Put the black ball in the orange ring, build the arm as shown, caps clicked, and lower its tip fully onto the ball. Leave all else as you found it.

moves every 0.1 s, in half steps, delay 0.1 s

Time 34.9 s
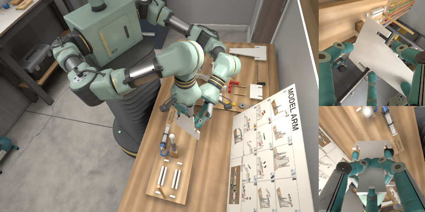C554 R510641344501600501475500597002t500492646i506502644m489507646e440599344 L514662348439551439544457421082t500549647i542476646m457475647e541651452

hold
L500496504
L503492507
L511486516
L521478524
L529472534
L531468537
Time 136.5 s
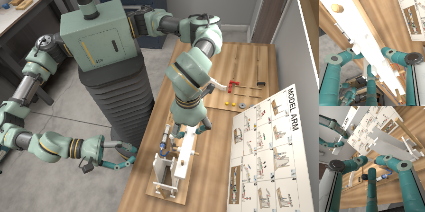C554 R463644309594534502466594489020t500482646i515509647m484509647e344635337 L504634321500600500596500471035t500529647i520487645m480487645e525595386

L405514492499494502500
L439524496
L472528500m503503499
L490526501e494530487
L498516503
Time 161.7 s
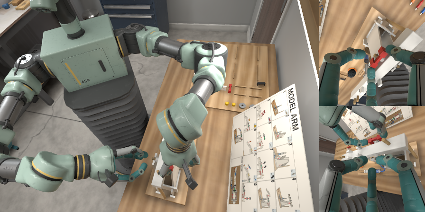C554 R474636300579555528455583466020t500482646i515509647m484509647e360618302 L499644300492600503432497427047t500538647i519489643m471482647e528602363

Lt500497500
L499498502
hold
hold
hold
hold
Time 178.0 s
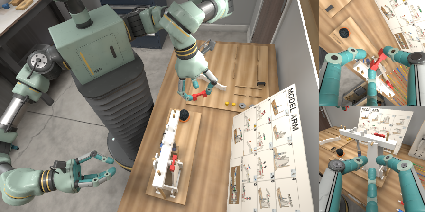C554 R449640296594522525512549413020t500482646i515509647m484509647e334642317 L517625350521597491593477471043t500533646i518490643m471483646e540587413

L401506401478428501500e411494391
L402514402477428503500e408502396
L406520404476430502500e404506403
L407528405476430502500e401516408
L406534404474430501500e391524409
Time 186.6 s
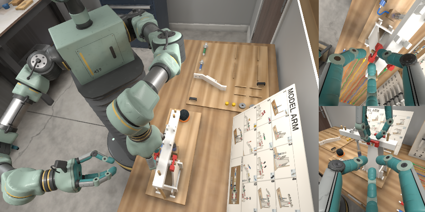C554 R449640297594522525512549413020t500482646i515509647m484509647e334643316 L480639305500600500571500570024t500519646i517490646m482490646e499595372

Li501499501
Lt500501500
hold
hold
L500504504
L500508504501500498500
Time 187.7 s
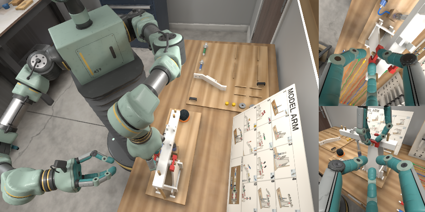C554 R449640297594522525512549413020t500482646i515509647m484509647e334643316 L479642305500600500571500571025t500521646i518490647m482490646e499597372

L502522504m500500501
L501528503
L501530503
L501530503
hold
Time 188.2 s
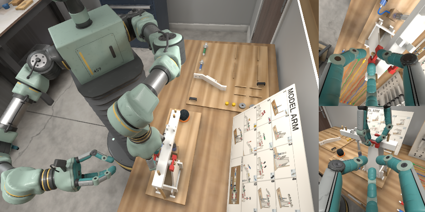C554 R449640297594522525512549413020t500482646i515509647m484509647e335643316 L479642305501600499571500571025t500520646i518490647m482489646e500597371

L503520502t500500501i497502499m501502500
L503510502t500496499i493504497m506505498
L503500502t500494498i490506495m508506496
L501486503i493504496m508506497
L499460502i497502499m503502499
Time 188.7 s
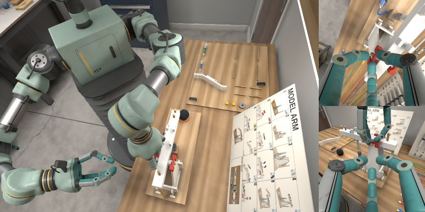C554 R450640297594522525512549414020t500482646i515509647m484509647e335643316 L480643305501600501571499571013t500516644i511494643m488493643e499597371

L499438506t500506503i508495504m493496504
L498444508i509495504
hold
hold
hold
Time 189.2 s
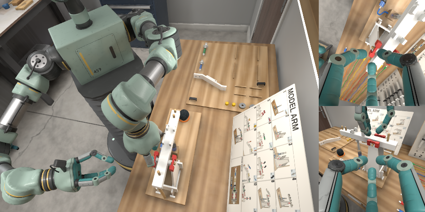C554 R449640297594522525512549413020t500482646i515509647m484509647e334643316 L479634305500600500571499570024t500521647i517490646m482490647e496591372

hold
hold
hold
hold
L500498507
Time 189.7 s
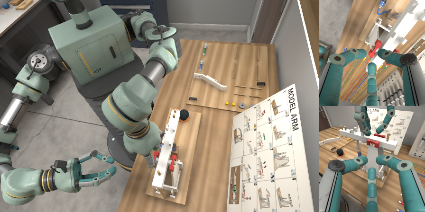C554 R449640297594522525512549413020t500482646i515509647m484509647e334643316 L480634305500600501571499570025t500521647i518490646m482490647e496591372

hold
hold
hold
L514498515t500504500i504498500m497498500
L533498527m496498500
L565498543
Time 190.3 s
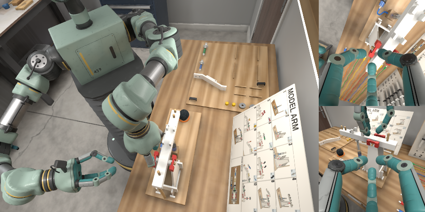C554 R449640297594522525512549413020t500482646i515509647m484509647e334643316 L480634305500600501571499570027t500522647i518489646m482489647e497591372

L590498556
L612498569
L623498575
L627498580
L627498580
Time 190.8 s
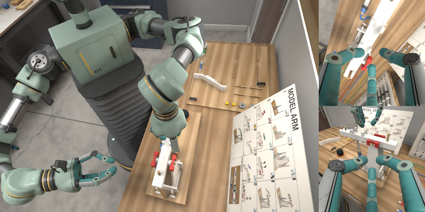C554 R450640297594522525512549413020t500482646i515509647m484509647e334643316 L499634317500600500571500571034t500525647i521488646m478488647e517591383

L623498578
L620498576e568508573
L614498582e564510576
L609498591
L593498609
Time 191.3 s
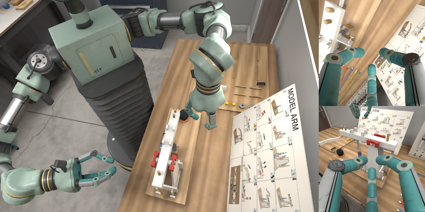C554 R449640297594522525512549413020t500482646i515509647m484509647e334643316 L525634333500600500571500570034t500525647i521488646m478488647e535592401

L576498622
L561498632
L552498631
L550498635
L549498636
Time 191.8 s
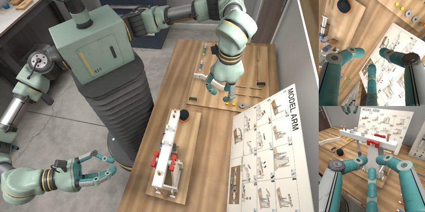C554 R449640297594522525512549413020t500482646i515509647m484509647e334643316 L542634358500600500571500570034t500525647i521488646m478488647e548594426

L551498640502502501500
L550498642
L551498637
L548498634
L548498634
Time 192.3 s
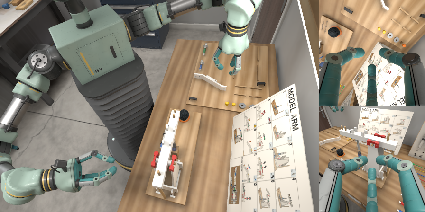C554 R450640297594522525512549413020t500482646i515509647m484509647e334643316 L553634388500600500572500570034t500525647i522488646m478488647e553597455

L549498636
L550498639
L548498638
L541506634
L529514622
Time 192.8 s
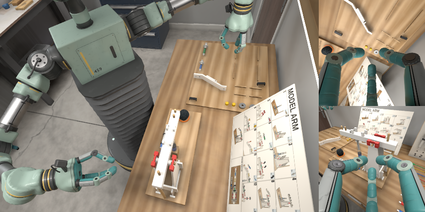C554 R450640297594522525512549413020t500482646i515509647m484509647e334643316 L564634417500600500572500570034t500525647i522488646m478488647e550603481

L512522593
L501522561
L494516534
hold
L496500507500500500500
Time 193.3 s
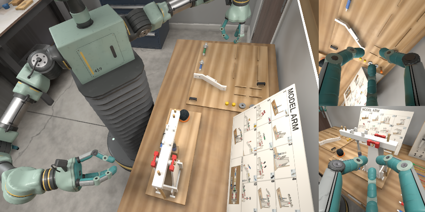C554 R450640297594523525512549413020t500482646i515509647m484509647e335643316 L568639436500600500572500570034t500525647i522488646m478488647e546613494

hold
L497496505
hold
hold
hold
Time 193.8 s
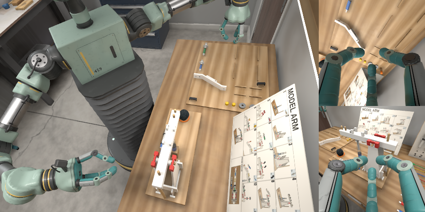C554 R450640297594523525512549413020t500482646i515509647m484509647e334643316 L567639436500600500572500570034t500525647i522488646m478488647e546614494

hold
hold
L495494501
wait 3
L496500507
L497506510499502502500
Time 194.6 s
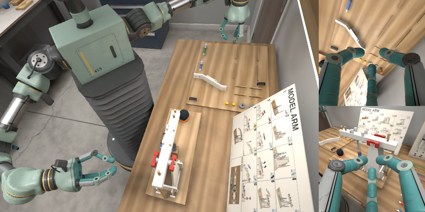C554 R450640297594523525512549413020t500482646i515509647m484509647e334643316 L567639436500600500572500570034t500525647i522488646m478488647e546614494

L497510510
L497510510498504503500
L497510510
L492526521495506504500
L488556544493508508500
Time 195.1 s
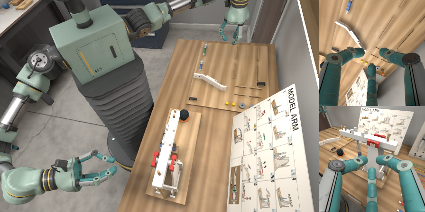C554 R450640297594523525512549413020t500482646i515509647m484509647e334643316 L567643438498600499573503568034t500525647i522488646m478488647e545617496

L482580566492510509500e461574561
L477588582492508509500e446572575
L471584592492506505500e433558586
L467582599e420552592
L465578605498498499500e413536590
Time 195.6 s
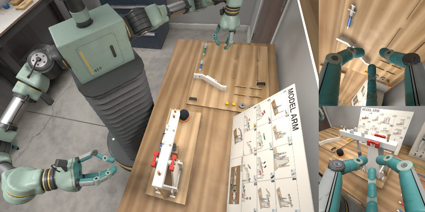C554 R450640297594523525512549413020t500482646i515509647m484509647e334642316 L562659452492599493577510563034t500525647i522488646m478488647e536630508

L464570607501496498500e405524590
L463566608502494497500e401508583
L462564607504494493500e398498577
L460562609507492492500
L459560611510492492500
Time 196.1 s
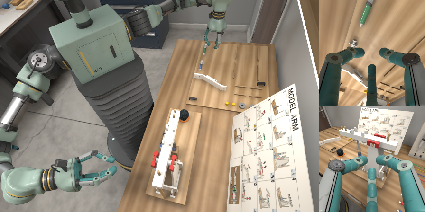C554 R450640297594523525512549413020t500482646i515509647m484509647e335643316 L555675475495600494575508566034t500525647i522488646m478488647e515636527

L463550597510492492500
L472538574509496493500
L482522545506498494500
L491510523
hold
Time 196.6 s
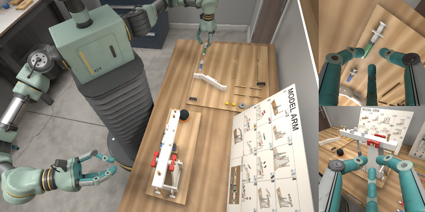C554 R450640297594523525512549413020t500482646i515509647m484509647e335643316 L549684492500600500572500569034t500525647i522488646m478488647e497637537

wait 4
L498498499
hold
hold
L500500500
hold
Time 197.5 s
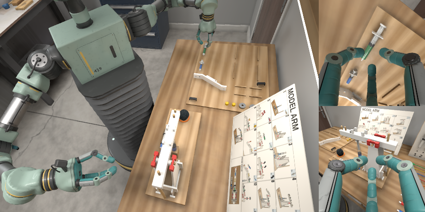C554 R450640297594523525512549413020t500482646i515509647m484509647e335643316 L549685492500600500572500569034t500525647i522488646m478488647e496637537

L499498502
hold
L497500501
L497506501
L499516502
L499526502
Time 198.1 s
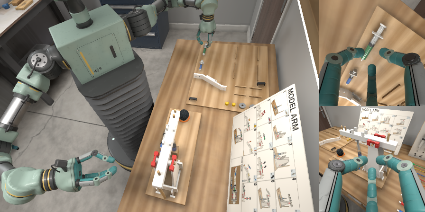C554 R450640297594523525512549413020t500482646i515509647m484509647e335643316 L549686492500600500572500569034t500525647i522488646m478488647e496638537

L499534502e498506499
L499538502e497502501
L497536501e500496500
L497530501500498500500e500498500
L497520501e503496499
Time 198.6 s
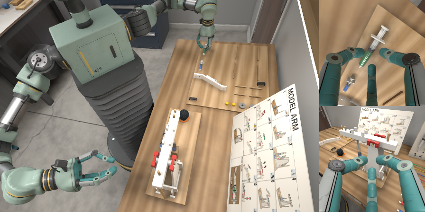C554 R450640297594523525512549413020t500482646i515509647m484509647e335643316 L549693492500600500572500569034t500525647i522488646m478488647e495639537

L499512502
hold
hold
hold
Lt500494500i496502500m505503500
hold
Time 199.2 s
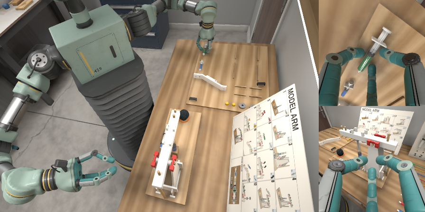C554 R450640297594523525512549413020t500482646i515509647m484509647e335643316 L549696492500600500572500570034t500525647i522488646m478488647e495638537

Lt500494500
Lt500494500i496502500m505503500
Lt500494500i496502500m505503500
Lt500494500m505503500
Lt500493499i500500499m506503499
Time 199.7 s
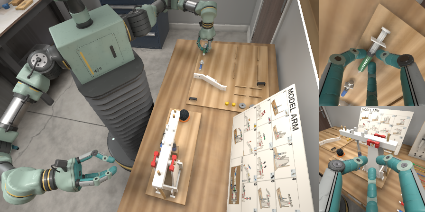C554 R450640297594523525512549413020t500482646i515509647m484509647e335643316 L549696492500600500572500570020t500517647i517490647m484491647e495638537

Lt500493499i501500499m506503499
Lm506503499
Lt500499499m505502500
Lm505502500
Li499501500m505502500
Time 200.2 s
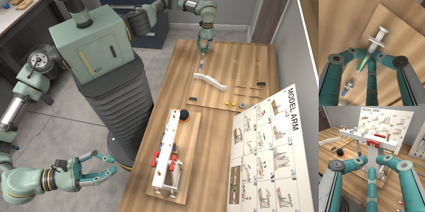C554 R450640297594523525512549413020t500482646i515509647m484509647e335643316 L549696492500600500572500570014t500511647i520488647m491495647e495638537

Lt500498499i498502499m503501498
Lt500494498i493504497m506503496
hold
hold
R510498515 L497494501
R526500530 L497488501
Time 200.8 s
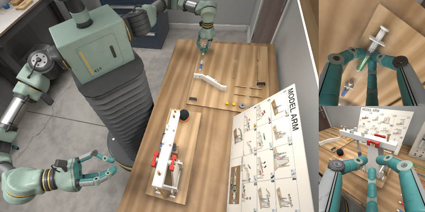C554 R450640297594523525511549413020t500482646i515509647m484509647e335643316 L549696492500600500572500570010t500509646i520489647m493497646e495638537

R549504555 L499474502
R568506573 L500460500
R580506585 L500446496
R579506587 L499438483499502502500
R565504574 L499436455496502502500e541478485
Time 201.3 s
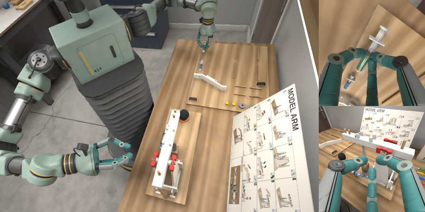C554 R462642310594523525511549413020t500482646i515509647m484509647e340644314 L549689492500600500571500570010t500509646i520489647m493497646e496635537

R548502556 L499440423494504506500e561488476
R527500533 L499446392491504507500e586494458
L499450373491504507500e601494444
R501498503 L495454364493504508500e607498434
L493454363493504508500
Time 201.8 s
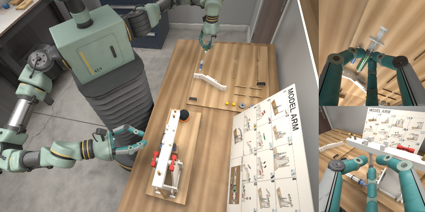C554 R471643319594523525511549413020t500482646i515509647m484509647e347644312 L550677472496600496573506568010t500509646i520489647m493497646e509632532

L489454363493502508500
L486454364496502507500
L481454363496502507500
L479454364497502505500
L475456362497502505500
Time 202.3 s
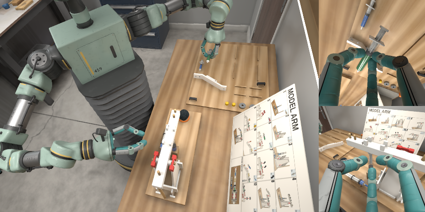C554 R471643319594523525511549413020t500482646i515509647m484509647e347644312 L548668442491599493574512566010t500509646i520489647m493497646e532628514

L471456362500502504500
L465456363
L463454364501500503500
L460454364501500503500e545428362
L457454365e534430357
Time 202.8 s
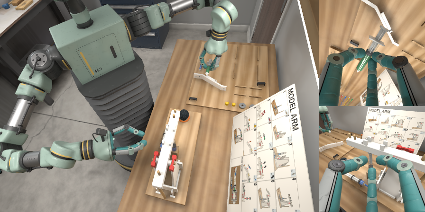C554 R471643319594523525511549413020t500482646i515509647m484509647e347644312 L541658409487599494574514565010t500509646i520489647m493497646e550611482

L453456367502500501500e522434357
L449456372503498499500
L448454373
L445454374502498497500
L440454374502498497500
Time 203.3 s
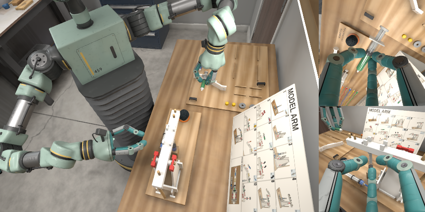C554 R471643319594523525512549413020t500482646i515509647m484509647e347644312 L531649380488599496574512566010t500509646i520489647m493497646e553598451

L435454375503496495500
L432454376503496495500
L429454376503496495500
L426454379501496494500
L423456379501496494500
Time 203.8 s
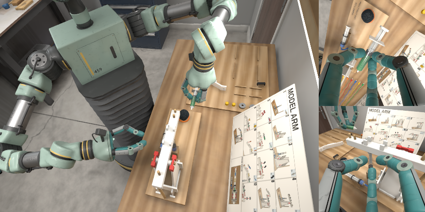C554 R471643319594523525512549413020t500482646i515509647m484509647e347644312 L518641355491600499572507569010t500509646i520489647m493497646e546590426

L419456382501496491500
L417458385501496491500
L419464394499496490500
L425474407499496490500
L445494432
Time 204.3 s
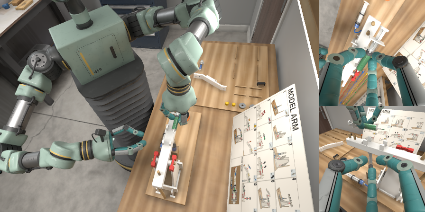C554 R470643319594522525512549413020t500482646i515509647m484509647e347644312 L502632330497600500571502571010t500509646i520489647m493497646e528582398

L466512459498498496500
L487522483498498499500
L498522496
hold
hold
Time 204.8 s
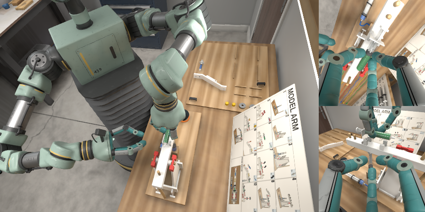C554 R471643319594523525512549413020t500482646i515509647m484509647e347644312 L496635322500600500570500572010t500509646i520489647m493497646e518583389

L498500503
hold
hold
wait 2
L503498507
L503498507
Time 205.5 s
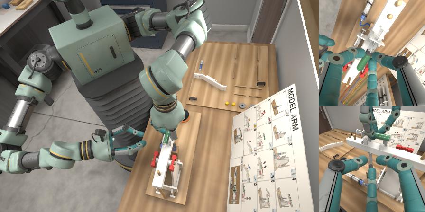C554 R470643319594522525512549413020t500482646i515509647m484509647e347644312 L496636322500600500570500572010t500509646i520489647m493497646e518584389

L503498507
hold
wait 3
L501500503502502501500
L501502503503504499500
L500506504
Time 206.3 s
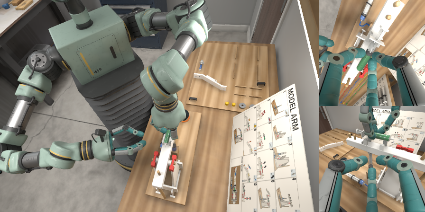C554 R470643319594522525512549413020t500482646i515509647m484509647e347644312 L496636322500600500570500571010t500509646i520489647m493497646e519584389

L500508504
L500512504
L499510502
L500508500
L500508500
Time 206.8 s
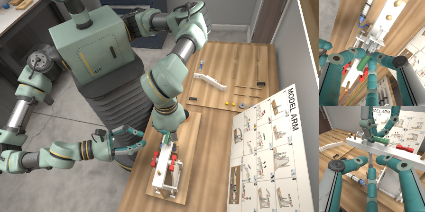C554 R470643319594522525512549413020t500482646i515509647m484509647e347644312 L496638322500600501571499571010t500509646i520489647m493497646e519585388

L499510502
L500512504
L501510503
hold
hold
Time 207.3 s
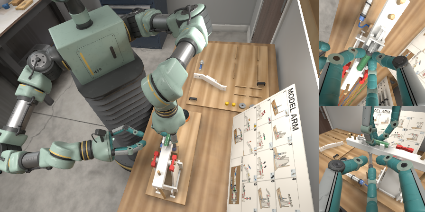C554 R470643319594522525512549413020t500482646i515509647m484509647e347644312 L496641321500600501571499570010t500509646i520489647m493497646e519586388

L500498504
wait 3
L500498504
L497498505
hold
L495498504
L495498504
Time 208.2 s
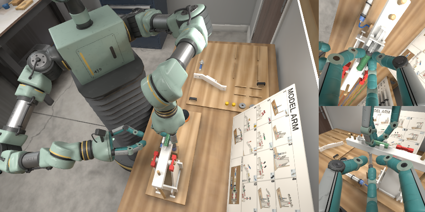C554 R470643319594522525512549413020t500482646i515509647m484509647e347644312 L495641322500600501571499571010t500509646i520489647m493497646e519587388

Lt500501499i495503498m501500498
Lt500507500i496502499m495496500
L500498504t500510501i497501500m490493501
Lt500510501m490492501
Lt500510502m490491502
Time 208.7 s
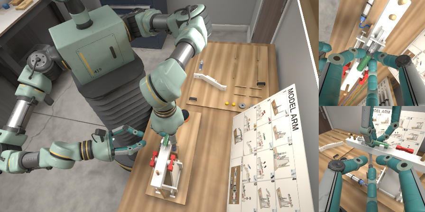C554 R470643319594522525512549413020t500482646i515509647m484509647e347644312 L495641322500600501571499571016t500513645i519489647m489496645e519587388

Lt500509501i497501499m492492501
Lt500509502m494492502
Li496502499
Lt500503500i496502498m499496500
Lt500496499i492504497m507502498
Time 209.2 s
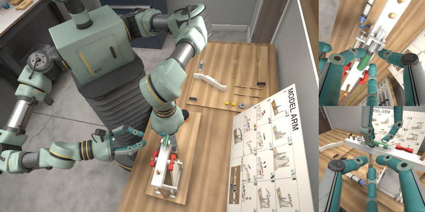C554 R470643319594522525512549413020t500482646i515509647m484509647e347644312 L495641322500600501571499570030t500523647i519489647m479489647e519587388

Lt500494498m508504497
hold
Lt500498500i494503498m505502499
Lt500499500i493503497m506501498
L500494504t500497499i489505495m510503496
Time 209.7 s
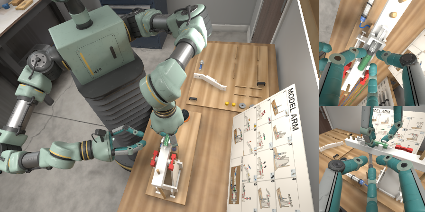C554 R470643319594522525512549413020t500482646i515509647m484509647e347644312 L495641322500600501571499571025t500518645i519491647m480491646e519587388

L500490504
L500480504i490504496m510503497
L500468504i491502497m509502497
L500458504
L501454503i492502497m506500498
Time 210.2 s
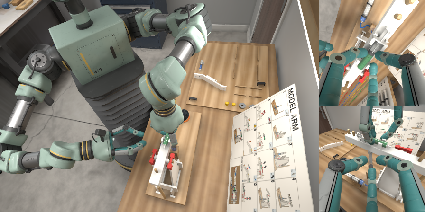C554 R471643319594522525512549413020t500482646i515509647m484509647e347644312 L495639322500600502571499571020t500515644i518492646m482493646e518585388

L501460503t500505502i505497502m496497502
L501470503m495497503
L502480504t500504502
L501490505
hold
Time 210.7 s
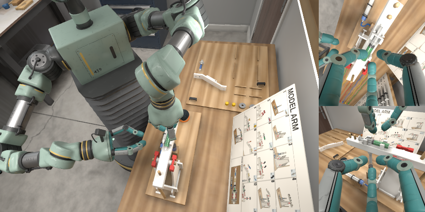C554 R470643319594522525512549413020t500482646i515509647m484509647e347644312 L495632322500600501571499570022t500519646i516491646m484491646e516581388

hold
hold
L507498520502508501500t500507500i506496500m493496500
L515498541503516499500t500512500i510494500m489494500
L526498574504528500500
L536498600505538499500
